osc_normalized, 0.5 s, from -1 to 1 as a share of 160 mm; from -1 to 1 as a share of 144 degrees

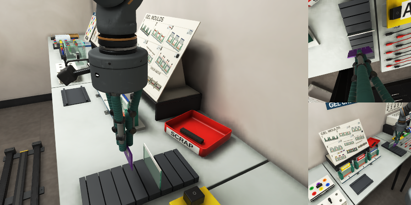R 505 -332 123, 0 1 -100, 47 -88 -1, 8. Base. Camera 410 -656 399, 40 79 -47, 90 -44 2

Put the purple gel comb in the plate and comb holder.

[-0.031, -0.100, -0.276, 0.000, 0.002, -0.003, 1.00, 0.000, 0.000, 0.000]
